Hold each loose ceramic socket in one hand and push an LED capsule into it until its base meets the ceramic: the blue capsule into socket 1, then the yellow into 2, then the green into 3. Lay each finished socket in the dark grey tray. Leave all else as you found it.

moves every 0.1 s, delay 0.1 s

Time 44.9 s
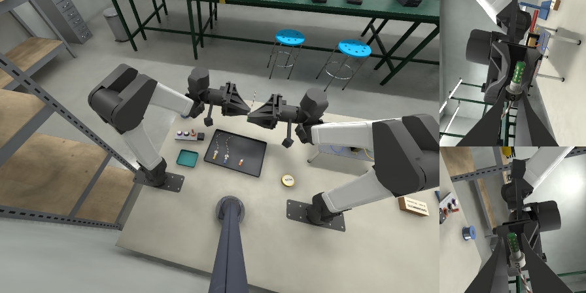C560 R523604338402500518501400506035 L525604348598502479496599489016

R501502503
R504502502 L496499496
R509501501498501499500 L493500496500503500500
R519500499498501497500 L491504491501503503500
R528497497498501494500 L490509486502502507500
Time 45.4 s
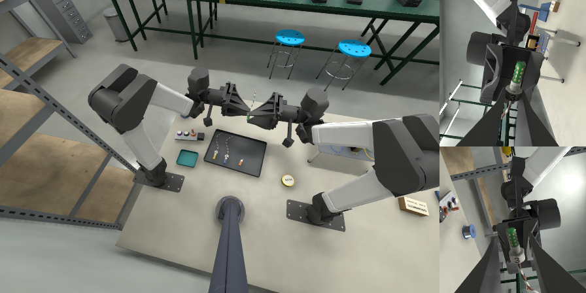C560 R525605339402502519500400508035 L524605347597502477496599489016

R534493497499501490500 L494512481503501512500
R535488498499501488500 L499513479505501515500
R535486499499501486500 L505514478506502517500
R535486498499500486500 L508512479507502518500
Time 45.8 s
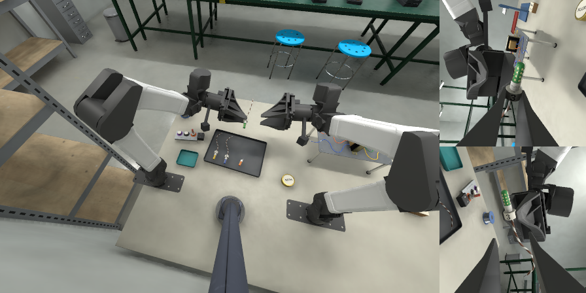C560 R540605338404520521483402513035 L522613339594523475474596494016

R535487501499500485500 L509512482508501518500
R535491504498501484500 L509512484508501517500
R536495507497501483500 L509514485508501517500
R537497507497501482500 L509516485508502518500
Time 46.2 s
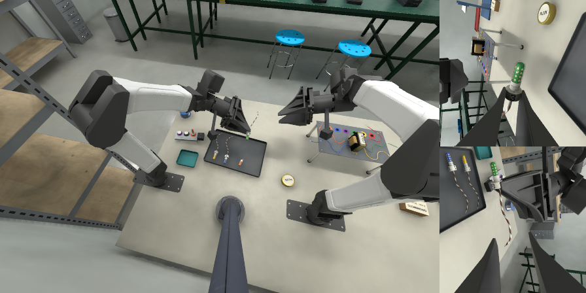C560 R551601339410538520465408515035 L524619333586545476454589501016

R537497505497502481500 L509518486507502519500
R537496503498503481500 L509521487507502520500
R535495503500505480500 L508523488507501520500
R530497503501506481500 L507523489506501520500
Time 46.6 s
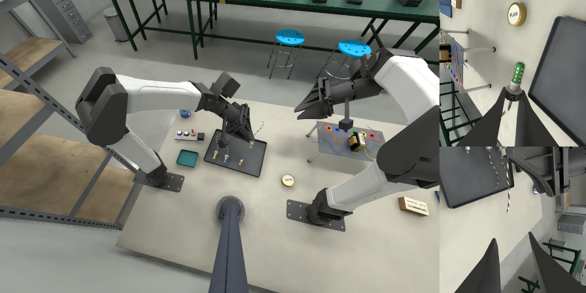C560 R565600341423560522444420519035 L527625327571567479434574510016

R523498501501505483500 L506523490506501520500
R516496499501504488500 L506523491506502519500
R509494498501503493500 L505524491506501519500
L504525492506501520500
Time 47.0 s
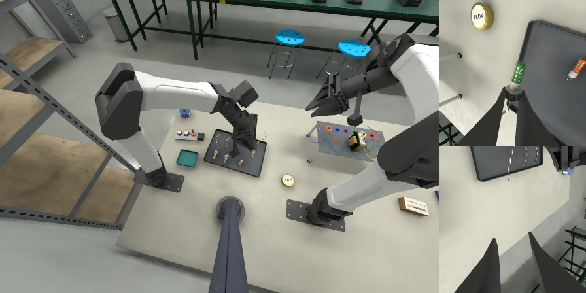C560 R573600342437573527430432522035 L529634323552584484418554518016

R501494497500501498500 L503525493506501520500
L503525494506501520500
L501524496506500520500
R501495497 L500522498506500520500
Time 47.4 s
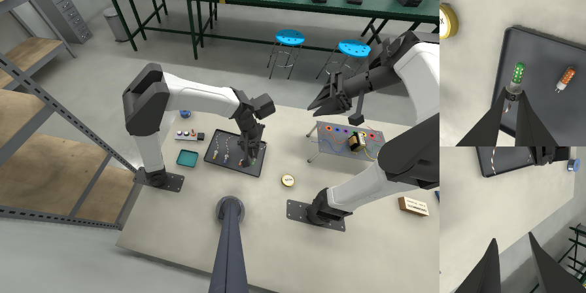C560 R573600342438574527429433522035 L530645320526596492407527523016

R501495497 L499521499506500520500
L498519499505501520500
L498516499505501517500
L498513499504500514500
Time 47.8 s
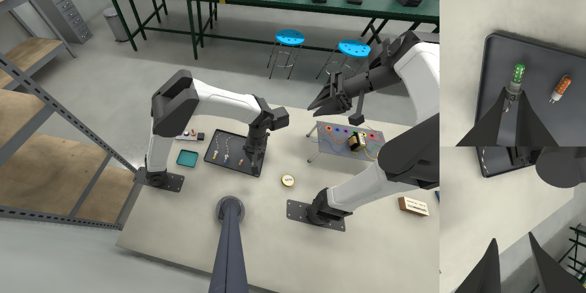C560 R573600342438574527430433523035 L530651320504600498403505525016

L499510499503500509500
L499510499
L499511499
hold
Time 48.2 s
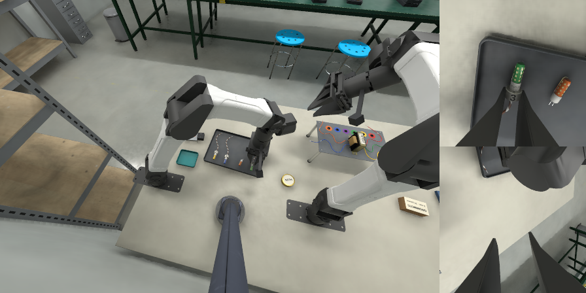C560 R573600342438574527430433523035 L530652320497600501403497526016

hold
L500503500500500501515
L501496500500500499500
L500498500500500500500
L499499499501500502500
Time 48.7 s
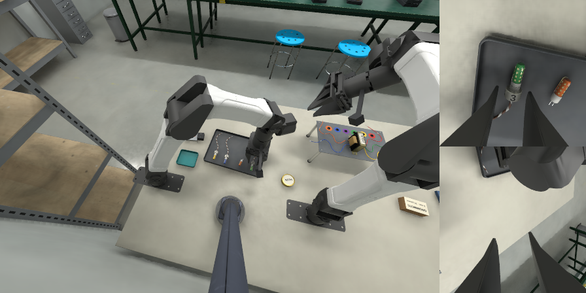C560 R573600342438574527430433523035 L530652320497600501403496526031

L498489500
L498475502
L495466504
L492460506
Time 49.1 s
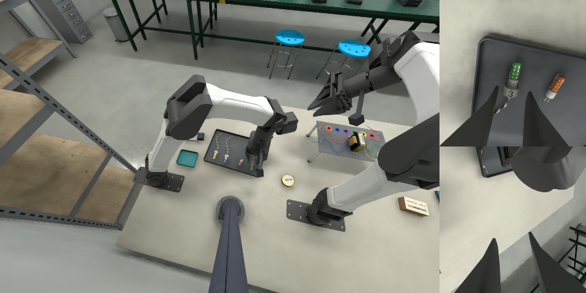C560 R573600342438574527430433523035 L529647320494600501403494525031

L490455510501500497500
L489453514501500496500
L488455515500500496500
L488462513500500497500
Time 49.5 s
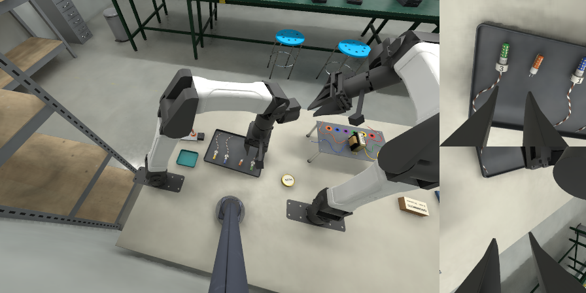C560 R573600342438574527430433523035 L525633324495600501403495525031

L490471509500500497500
L492479506500500497500
L495485503
hold
